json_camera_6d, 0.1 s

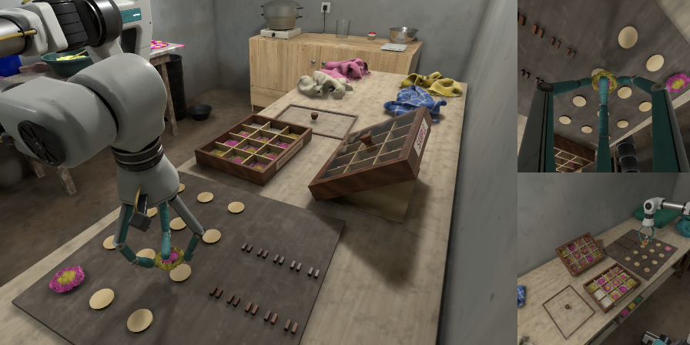R -155 133 532, -1 75 66, -94 -23 26, 54, tips 0 -33 199, 31 17 200, 27 -15 166. Base. Camera 472, -1 -83 -56
{"arm": {"position": [-0.155, 0.133, 0.532], "rotation": [-0.345, 0.616, -0.708, -0.939, -0.233, 0.255], "gripper": 0.054, "thumb": [0.000, -0.033, 0.199], "index": [0.031, 0.017, 0.200], "middle": [0.027, -0.015, 0.166]}, "base": [0.000, 0.000, 0.000]}

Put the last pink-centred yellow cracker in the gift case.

{"arm": {"position": [-0.132, 0.091, 0.586], "rotation": [-0.349, 0.578, -0.738, -0.937, -0.215, 0.275], "gripper": 0.039, "thumb": [0.000, -0.028, 0.199], "index": [0.026, 0.010, 0.199], "middle": [0.027, -0.016, 0.166]}, "base": [0.000, 0.000, 0.000]}
